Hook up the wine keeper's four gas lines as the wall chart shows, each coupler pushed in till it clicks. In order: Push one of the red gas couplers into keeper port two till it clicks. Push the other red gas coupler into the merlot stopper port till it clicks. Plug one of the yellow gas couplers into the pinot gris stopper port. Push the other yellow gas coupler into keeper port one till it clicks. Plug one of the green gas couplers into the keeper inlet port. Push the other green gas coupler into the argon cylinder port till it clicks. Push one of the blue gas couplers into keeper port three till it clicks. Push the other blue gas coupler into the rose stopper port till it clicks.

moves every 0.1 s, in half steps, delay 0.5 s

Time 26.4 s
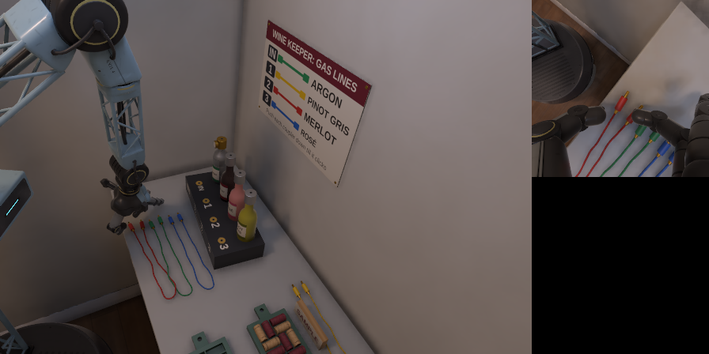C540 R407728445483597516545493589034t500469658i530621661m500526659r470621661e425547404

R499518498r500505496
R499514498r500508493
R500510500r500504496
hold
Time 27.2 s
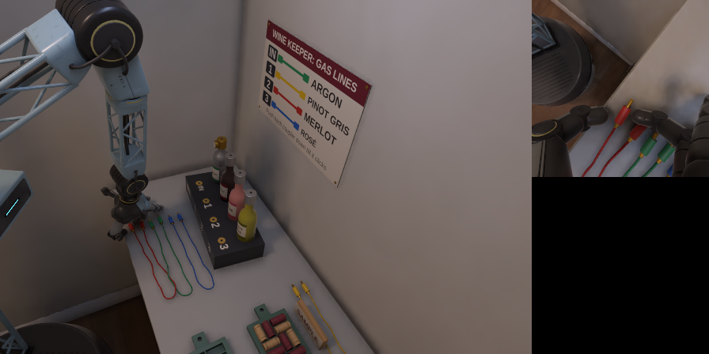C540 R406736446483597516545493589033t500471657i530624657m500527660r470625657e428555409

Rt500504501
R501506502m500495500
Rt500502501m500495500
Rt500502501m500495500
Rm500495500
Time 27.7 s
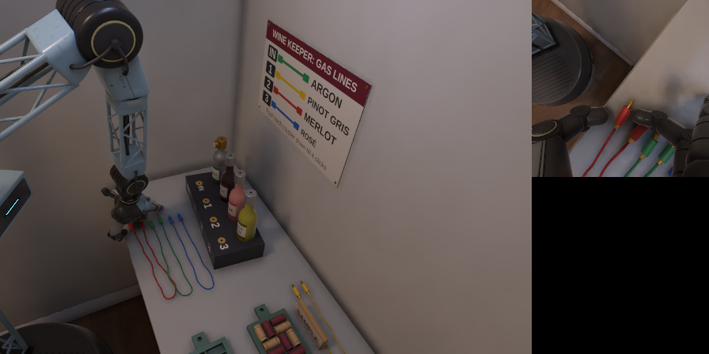C540 R406736445483597515545494589031t500472657i530624657m500526660r470625657e428555409

Rt500503501m500495500
Rt500503501m500495500
Rt500503501m500495500
Rt500503501m500495500
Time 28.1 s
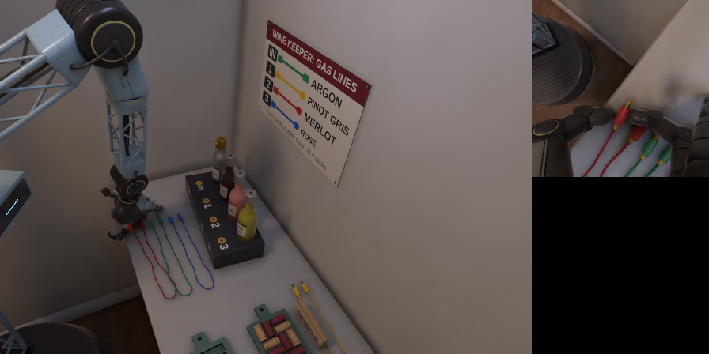C540 R406736445483597515545494589022t500475656i530624657m500520660r470625657e428556409

Rt500504501m500499500
Rt500501500m500497498r500499501
Rt500506498i500497503m500489494r500494505
Rt500510495i500493506m500481488r500493506
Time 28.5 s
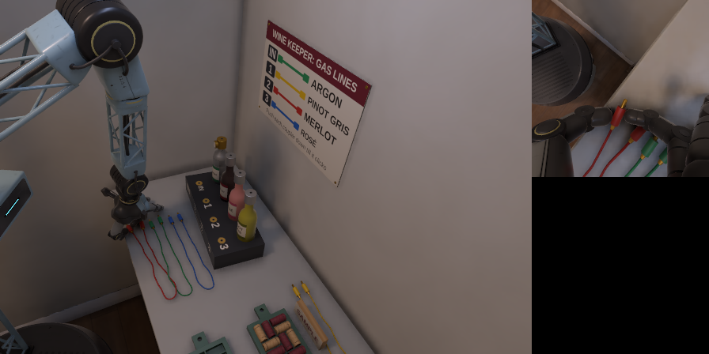C540 R406736445483597515545494589013t500477656i530624657m500514660r470625657e428556409

Rt500511495i500491508m500481488r500492506
Rt500512496i500492507m500481489r500492506
Ri500492506r500492506
Ri500493505r500492506
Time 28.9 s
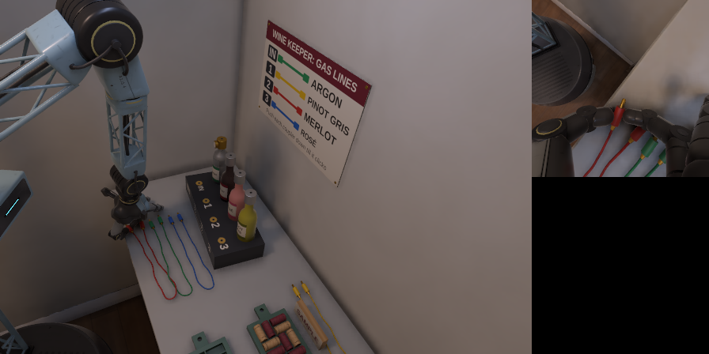C540 R406736446483597515545494589010t500479656i530624658m500512659r470623658e428556409

Ri500494504r500492506
R500504500i500494504m500480487r500492505
R500502500
R501488498t500511495i500496502r500492505
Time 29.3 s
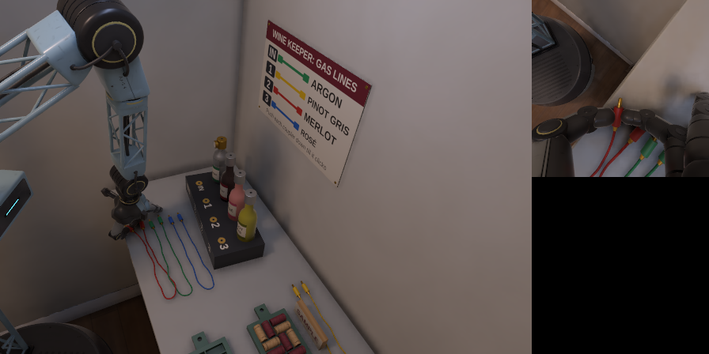C540 R406736446483597516545493589006t500481655i530614666m500511659r470617663e428556409

R503472497498498501500
R513462496496488493500t500512495i500498501m500479487r500492505
R527460499496474485500t500509496i500495503m500483490r500492505
R549462503497460474500t500507498i500494503m500486493r500492505
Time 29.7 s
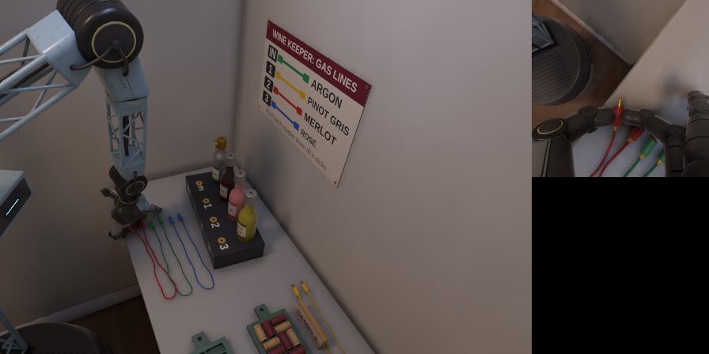C540 R406736446484597517545492589006t500481656i530607671m500511660r470615665e428556409

R569464503501450466500t500509496i500496502m500484490r500492504
R586464503506446461500t500510495m500483489r500492504
R594466503510444460500t500512494i500498501m500481487
R596466502513444459500t500513493m500479486r500496502
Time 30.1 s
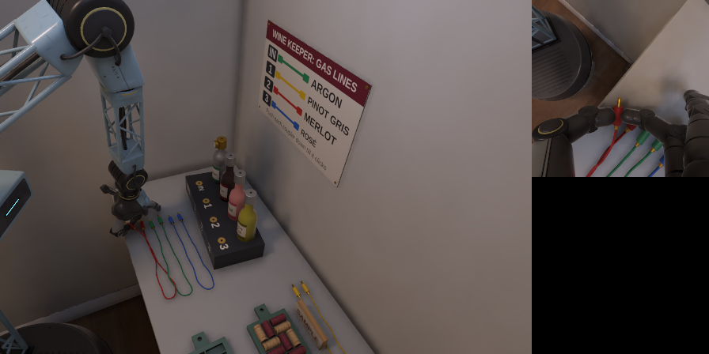C540 R410729445489598513533491594006t500481657i530602673m500510660r470604671e421548410

R596466502516444460500
R596464502517444458500e496492495
R596464502519446455500
R590462502520450453500
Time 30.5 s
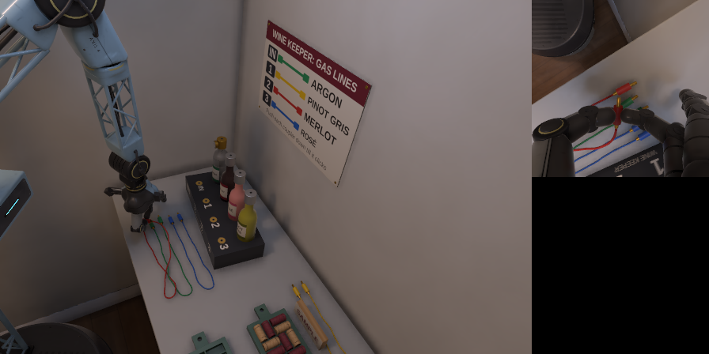C540 R426722446507598517497483599005t500481657i530599675m500510660r470596675e410540415

R585460501524452452500
R579458501527454449500
R573460501529456446500
R565460501533458445500
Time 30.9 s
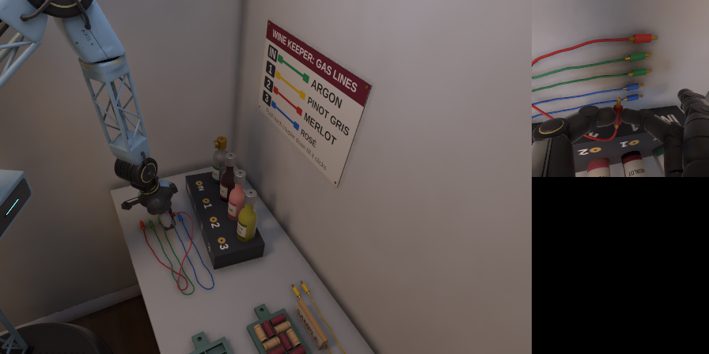C540 R446715447524591535454479586005t500481657i530597676m500510660r470595676e409538413

R556462501535460447500
R549468499538464450500
R540474501539468454500
R528488503537478463500
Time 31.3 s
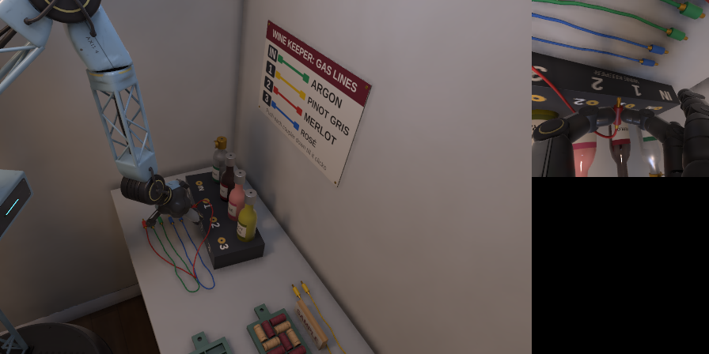C540 R463706448537572559423488562005t500481657i530597676m500510660r470595676e414543413

R518500505533488470500
R510514507522496481500
R506524507512500490500
R502518506t500511494i500499500m500481488
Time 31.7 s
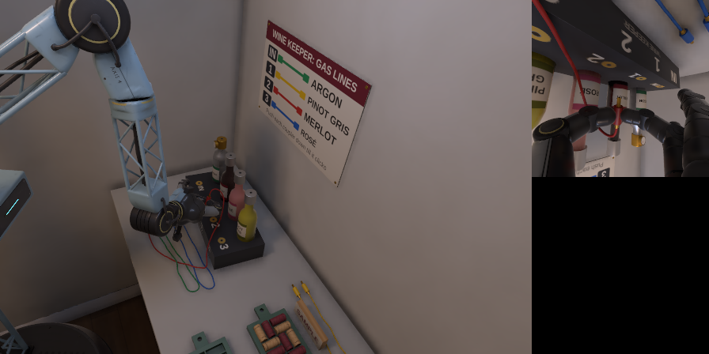C540 R473699449538541583408505539005t500481657i530597676m500510660r470595676e428556410

Rt500508496i500498501m500486492r500498501
Rt500505497m500490494
R499502498i500498501
Ri500499500r500501500
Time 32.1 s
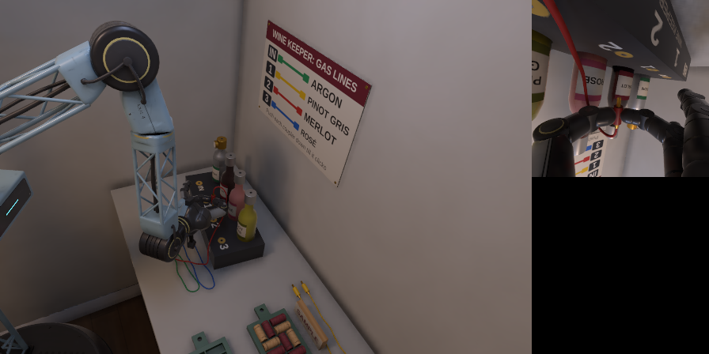C540 R476700451538523590408513536005t500481657i530597676m500510660r470595676e437570408

Rt500506497
hold
hold
R501510496501500502500
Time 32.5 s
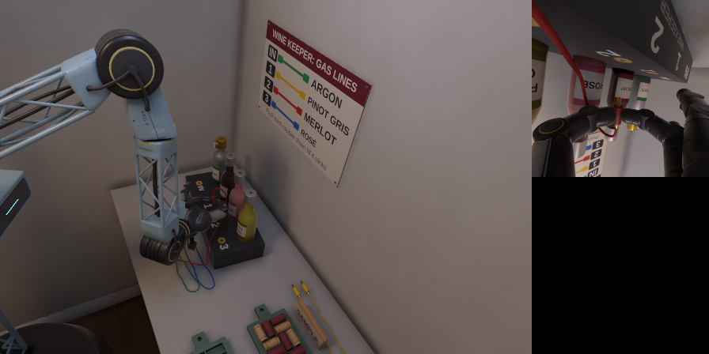C540 R476701451539521590408513537005t500481657i530596676m500510661r470593677e438572409

R500520494
R502526491502500501500
R502526491502500501500
R500526492503500503500
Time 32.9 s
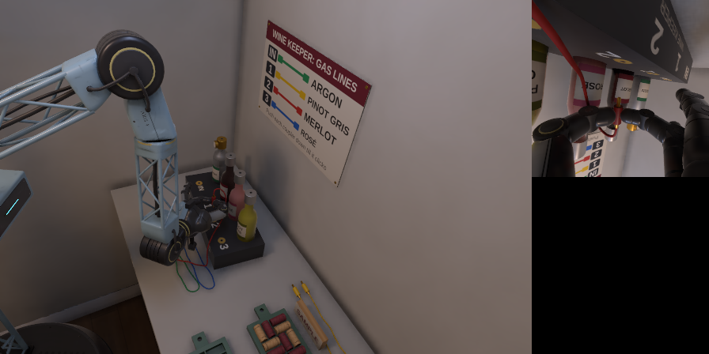C540 R476701451539521590408513537005t500481657i530595676m500510661r470595677e438572409

R500526494t500507497m500489493
R500526494502500501500
R499526496
R499518498
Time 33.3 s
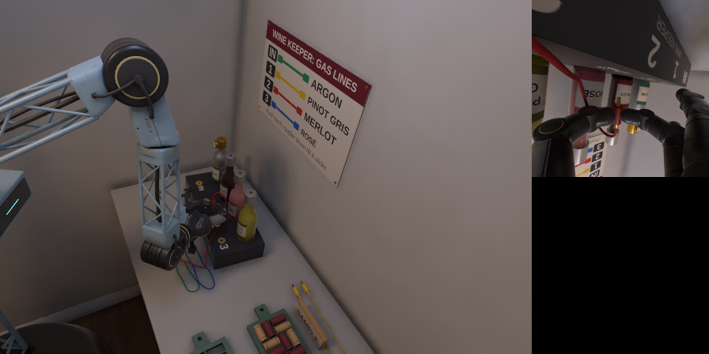C540 R476707449538521590408511537005t500481657i530595676m500510661r470595677e441577408

R500512500
R500508500
R499506498
R499506498
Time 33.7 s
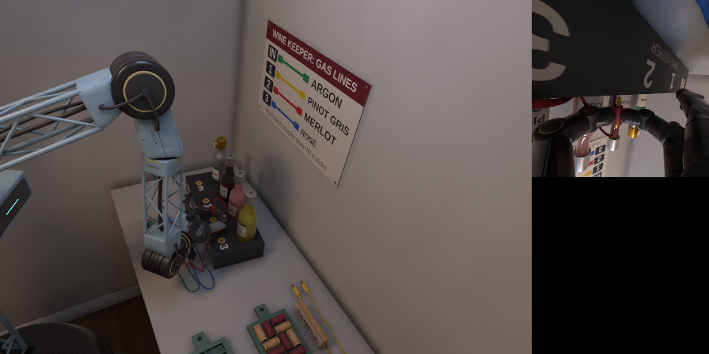C540 R476711448538520590408509537005t500481657i530595676m500510661r470595677e444583407

R500506500
hold
hold
Rt500508497m500487493
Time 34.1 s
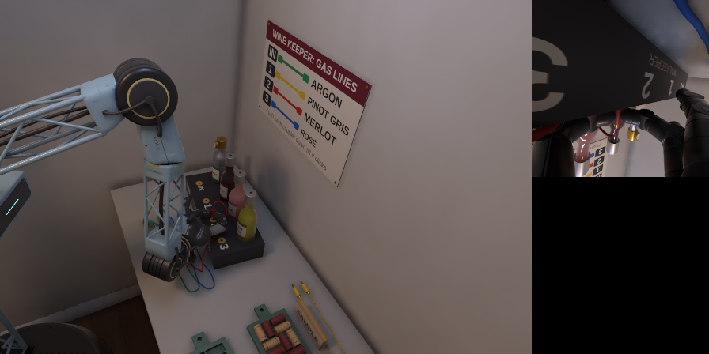C540 R476714448538520590408509537005t500481658i530595676m500510661r470595677e445585407

Rt500507497m500488494
R499502498t500509496m500485492
R499508498t500510495m500483490
R501514496t500512494m500481488
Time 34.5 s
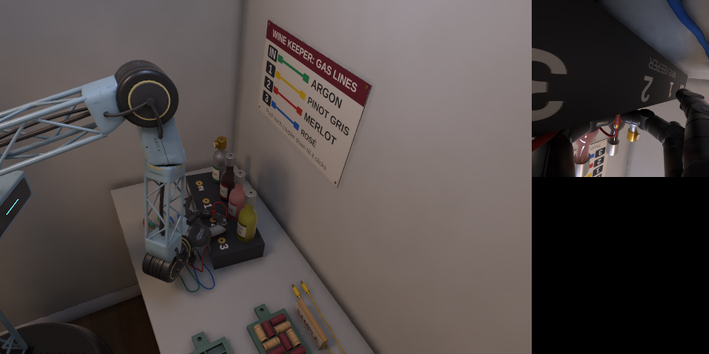C540 R476714448538520590408509537005t500481658i530595676m500510661r470595677e445586408

R500518494t500513493m500479486
R500520494t500515492m500477484
R501520496
R501520496
